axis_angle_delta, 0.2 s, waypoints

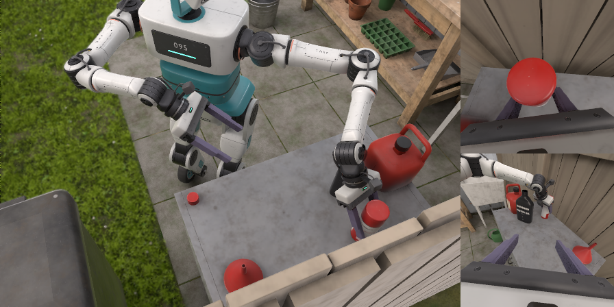R 387 275 244, -9 82 -57, 99 11 0, 100. L 404 715 71, 29 50 -81, 86 -51 0, 65. Camera 948 532 1121, -50 -23 -83, -39 92 -2

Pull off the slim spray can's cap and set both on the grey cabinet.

right position: 0.0 0.0 0.0
left position: 0.0 0.0 0.0; rotation: -0.12 -0.02 0.99 0.1; gripper: 5.5
